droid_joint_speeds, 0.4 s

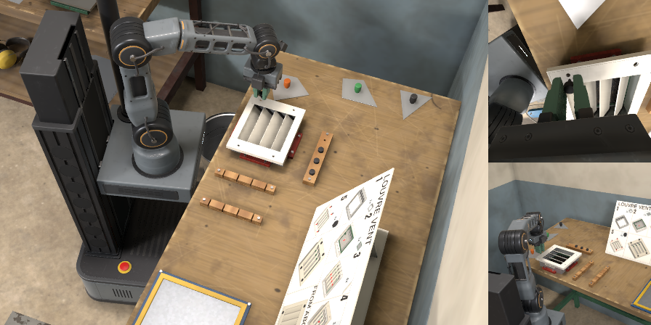R joints -18 -9 115 0 75 123, 365 96 88, 0 -1 -100, 97 -26 0, 14. Torso joints 313. Base. Camera 433 -1068 1386, -6 57 -82, 99 11 1

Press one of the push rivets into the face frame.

[-0.01, 0.00, 0.03, 0.00, -0.03, 0.01, 1.00, 0.000, 0.000, 0.000, 0.000]
